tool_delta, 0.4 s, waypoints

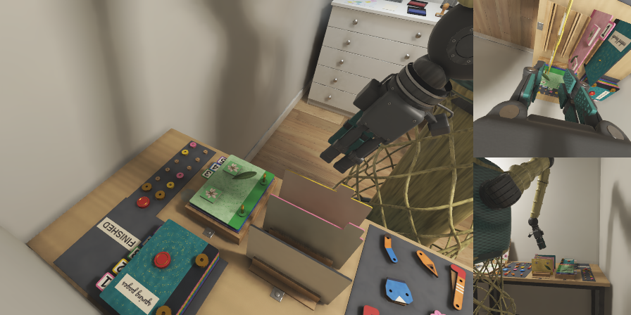R 200 320 327, -29 94 18, -52 1 -85, 36. Base. Camera 1375, 2 72 69, 100 -3 0

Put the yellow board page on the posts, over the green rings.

R541498581501500500483 B500500500
